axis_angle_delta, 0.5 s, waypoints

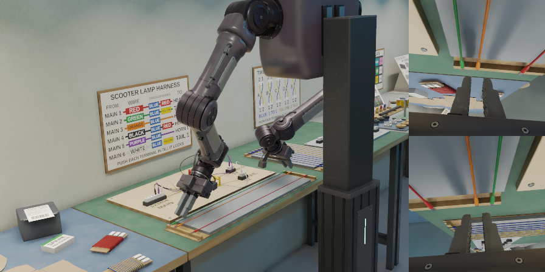R 327 -234 834, 9 -70 -71, 99 13 0, 15. L 252 364 834, -9 70 -70, -99 -12 0, 15. Base. Camera -939 1242 1442, 75 -62 -24, -65 -76 -5

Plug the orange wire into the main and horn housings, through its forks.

right position: 0.1 0.0 -3.0; rotation: -0.92 -0.40 0.01 0.5
left position: 0.0 0.2 -3.0; rotation: -0.57 -0.59 0.57 0.2
base: 0.0 0.0 0.0
